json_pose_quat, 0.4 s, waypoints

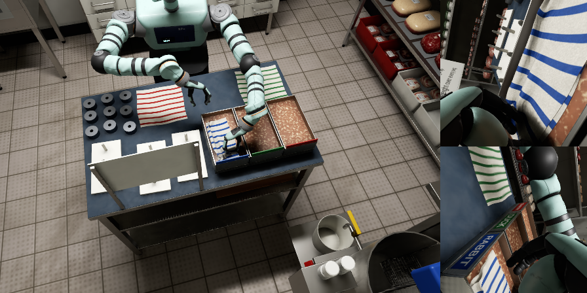R 567 84 1008, 48 7 -88, -13 99 1, 37, tips 12 14 104, 18 64 106, 3 64 105. L 762 198 925, 43 1 -90, -14 99 -5, 21, tips 13 -24 105, 18 -61 107, 3 -54 105. Base. Camera 1399 67 2075, -50 6 -87, 12 99 0
{"right": {"position": [0.567, 0.084, 1.008], "rotation": [0.249, -0.064, 0.966, 0.022], "gripper": 0.037, "thumb": [0.012, 0.014, 0.104], "index": [0.018, 0.064, 0.106], "middle": [0.003, 0.064, 0.105]}, "left": {"position": [0.762, 0.198, 0.925], "rotation": [0.218, -0.072, 0.973, -0.012], "gripper": 0.021, "thumb": [0.013, -0.024, 0.105], "index": [0.018, -0.061, 0.107], "middle": [0.003, -0.054, 0.105]}, "base": [0.000, 0.000, 0.000]}

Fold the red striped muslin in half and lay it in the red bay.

{"right": {"position": [0.541, 0.063, 1.004], "rotation": [0.222, -0.064, 0.973, 0.019], "gripper": 0.041, "thumb": [0.012, 0.013, 0.104], "index": [0.018, 0.066, 0.106], "middle": [0.003, 0.066, 0.105]}, "left": {"position": [0.743, 0.179, 0.958], "rotation": [0.204, -0.071, 0.976, -0.003], "gripper": 0.023, "thumb": [0.013, -0.023, 0.104], "index": [0.018, -0.056, 0.105], "middle": [0.003, -0.056, 0.105]}}
